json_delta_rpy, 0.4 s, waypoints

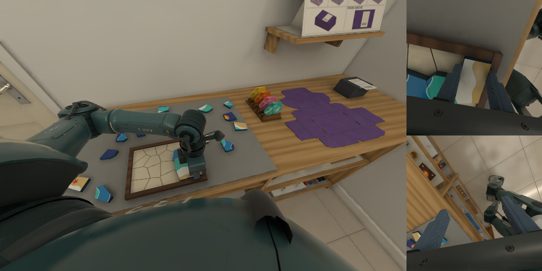R 311 -345 337, -1 0 -100, -96 -27 1, 80. L 318 130 45, 0 0 -100, -83 -55 0, 38. Base. Head 19 48. Camera 104 26 484, 63 22 -74, 33 -94 0

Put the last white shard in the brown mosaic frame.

{"left": {"position": {"x": 0.1, "y": 0.3, "z": -1.9}, "rotation": {"roll": 0.0, "pitch": -0.2, "yaw": -0.1}, "grip": 0.27}, "head": {"pan": -0.1, "tilt": -0.1}}
